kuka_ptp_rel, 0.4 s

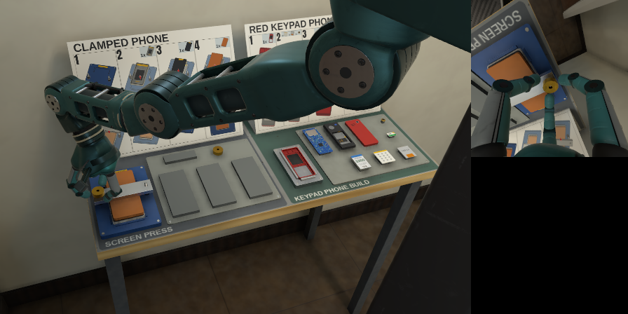R joints -16 49 29 2 -112 5, 552 134 45, 12 2 -99, 97 20 12, 36, tips 0 -26 153, 23 13 152, -23 13 152. Torso joints 762. Base. Camera -151 439 818, 51 -54 -67, -68 -73 7

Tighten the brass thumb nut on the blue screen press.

PTP_REL {A1 -0.28, A2 0.98, A3 -2.35, A4 -2.77, A5 1.33, A6 -5.15}
GRIP(36.2)
